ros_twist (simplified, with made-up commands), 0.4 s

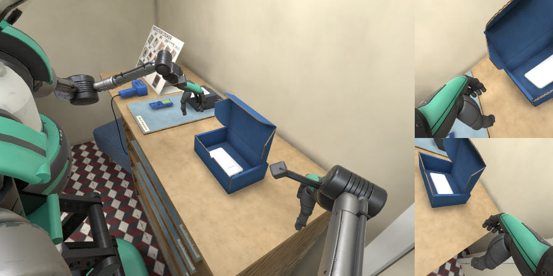R 555 -311 935, 0 1 -100, 83 55 0, 75, tips 15 2 124, 21 91 125, 4 92 125, -13 92 121, -27 92 108. L 549 208 924, 0 0 -100, -100 2 0, 57, tips 15 -11 124, 21 -83 125, 4 -83 125, -12 -84 122, -27 -86 109. Base. Camera 179 -435 1366, 45 65 -61, 85 -52 7

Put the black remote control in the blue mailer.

right_twist: {linear: {x: 0.000, y: 0.000, z: 0.000}, angular: {x: 0.00, y: 0.00, z: 0.00}}
right_gripper: {position: 0.075}
right_thumb: {thumb_x: 0.000, thumb_y: 0.000, thumb_z: 0.000}
right_index: {index_x: 0.000, index_y: 0.000, index_z: 0.000}
right_middle: {middle_x: 0.000, middle_y: 0.000, middle_z: 0.000}
right_ring: {ring_x: 0.000, ring_y: 0.000, ring_z: 0.000}
right_little: {little_x: 0.000, little_y: 0.000, little_z: 0.000}
left_twist: {linear: {x: 0.006, y: 0.009, z: 0.002}, angular: {x: 0.00, y: 0.00, z: 0.00}}
left_gripper: {position: 0.057}
left_thumb: {thumb_x: 0.000, thumb_y: 0.000, thumb_z: 0.000}
left_index: {index_x: 0.000, index_y: 0.000, index_z: 0.000}
left_middle: {middle_x: 0.000, middle_y: 0.000, middle_z: 0.000}
left_ring: {ring_x: 0.000, ring_y: 0.000, ring_z: 0.000}
left_little: {little_x: 0.000, little_y: 0.000, little_z: 0.000}
cmd_vel: {linear: {x: 0.000, y: 0.000}, angular: {z: 0.000}}
